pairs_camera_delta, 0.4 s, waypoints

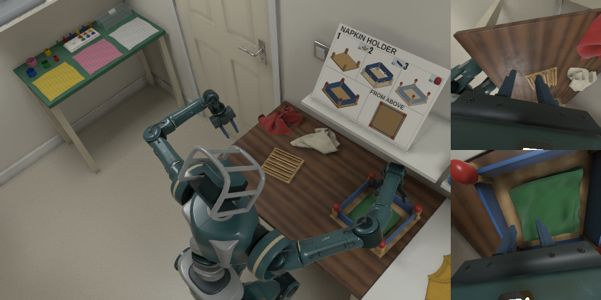R 648 206 1671, 14 61 78, -77 56 -30, 41. L 30 -80 1935, 45 73 51, 85 -52 0, 40. Base. Camera 2369, -14 -61 -78

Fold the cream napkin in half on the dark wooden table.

R: position x=-31 y=+10 z=-24 rotation rx=+0.0 ry=-0.1 rz=-0.3 | L: position x=+15 y=-1 z=-1 rotation rx=+2.3 ry=+1.2 rz=+2.8
